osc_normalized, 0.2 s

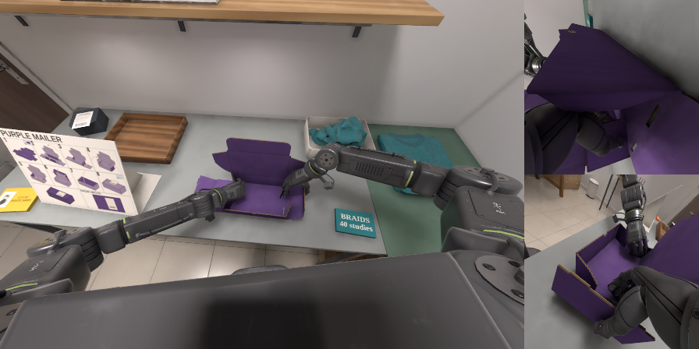R 405 -167 66, -16 -13 -98, 18 97 -15, 53, tips 12 5 105, 18 71 105, 3 71 105, -10 70 102, -23 73 92. L 477 55 22, 76 -8 -65, 7 100 -5, 0, tips 11 -21 104, 17 -34 103, 4 -32 102, -10 -40 101, -22 -40 91. Base. Head -6 57. Camera 121 -7 662, 54 -5 -84, -10 -100 0

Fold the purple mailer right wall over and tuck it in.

[0.010, 0.110, 0.066, 0.127, -0.020, -0.004, -0.28, 0.000, 0.000, 0.000, 0.001, -0.009, 0.000, 0.000, 0.000, 0.000, 0.001, -0.023, 0.000, 0.000, -0.015, 0.001, 0.000, 0.000, 0.000, 0.000, 0.000, 0.000, 1.00, 0.000, 0.000, 0.000, 0.000, 0.000, 0.000, 0.000, 0.000, 0.000, 0.000, 0.000, 0.000, 0.000, 0.000, 0.000, 0.000, 0.000, 0.000, 0.000, 0.000]
